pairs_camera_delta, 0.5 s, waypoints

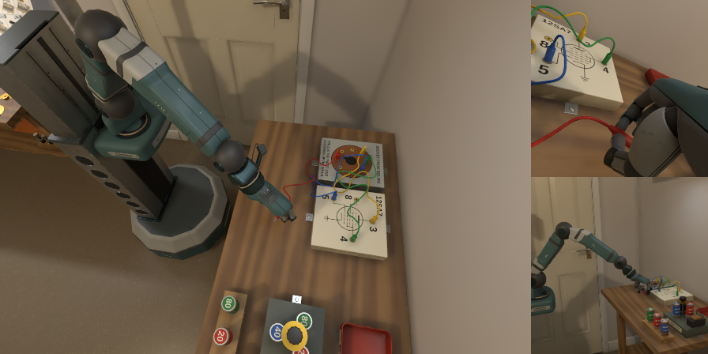R 46 103 739, 18 49 85, 71 53 -46, 0, tips 17 36 105, 19 55 108, 6 43 64. Base. Camera 1556, -5 -52 -85

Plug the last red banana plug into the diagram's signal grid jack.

position x=+74 y=-54 z=-56 rotation rx=+10.8 ry=+19.0 rz=+2.7 thumb thumb_x=+4 thumb_y=+17 thumb_z=-9 index index_x=+5 index_y=-20 index_z=-15 middle middle_x=+0 middle_y=+1 middle_z=-1 | base forward=+0 left=+0 turn_left=+0.0
